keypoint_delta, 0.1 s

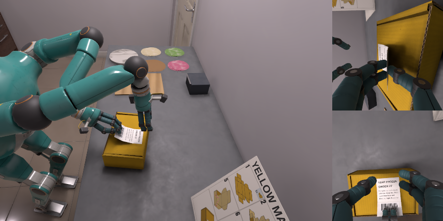R -24 562 512, 17 98 -2, -5 -1 -100, 41, tips 0 -30 145, 12 29 146, -12 29 146. L -148 626 519, 84 55 -5, -54 84 4, 0, tips 0 7 145, 12 -8 146, -12 -6 146. Base. Camera 1537, 5 69 72, 100 -8 0

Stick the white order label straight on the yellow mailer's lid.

R489514499491501504491501496t500500500i500500500m500500500 L500500500t500502500i500499500m500499500
